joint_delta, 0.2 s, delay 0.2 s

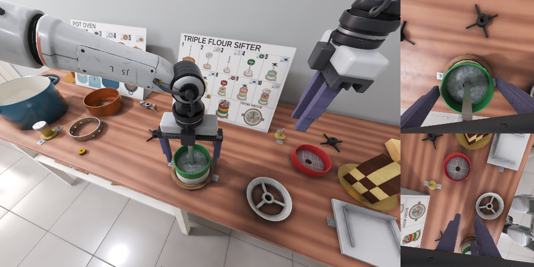R joints 132 45 -117 104 -61 86 -27, 431 -218 1034, 1 3 -100, -98 20 0, 32. L joints 111 15 -117 101 -73 67 -105, 418 40 873, 1 0 -100, -4 -100 0, 128. Torso joints 320. Base. Camera 149 3 1288, 67 3 -74, 4 -100 0

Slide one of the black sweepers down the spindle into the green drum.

R488538487475482489507500 L525514527485532541470501 B500500500
